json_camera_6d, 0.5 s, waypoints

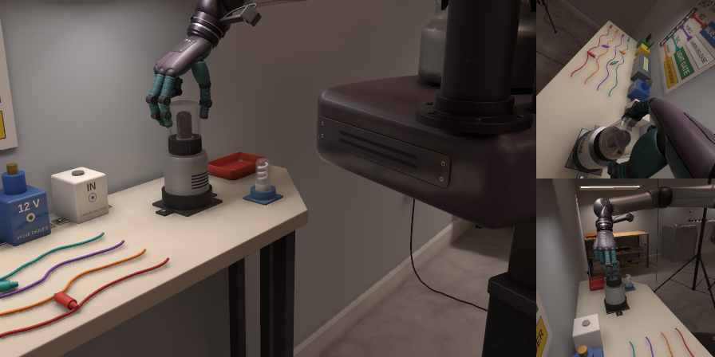R -146 -111 1036, 1 95 32, -75 22 -62, 64, tips 15 7 124, 24 86 125, 6 86 125, -10 41 63, -21 39 59. Camera 386, 0 -95 -31
{"arm": {"position": [-0.146, -0.111, 1.036], "rotation": [0.661, 0.232, -0.714, -0.751, 0.219, -0.623], "gripper": 0.064, "thumb": [0.015, 0.007, 0.124], "index": [0.024, 0.086, 0.125], "middle": [0.006, 0.086, 0.125], "ring": [-0.010, 0.041, 0.063], "little": [-0.021, 0.039, 0.059]}}

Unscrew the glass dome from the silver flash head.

{"arm": {"position": [-0.146, -0.111, 1.034], "rotation": [-0.205, 0.308, -0.929, -0.979, -0.059, 0.197], "gripper": 0.064, "thumb": [0.015, 0.007, 0.124], "index": [0.024, 0.086, 0.125], "middle": [0.006, 0.086, 0.125], "ring": [-0.010, 0.041, 0.064], "little": [-0.021, 0.039, 0.059]}}
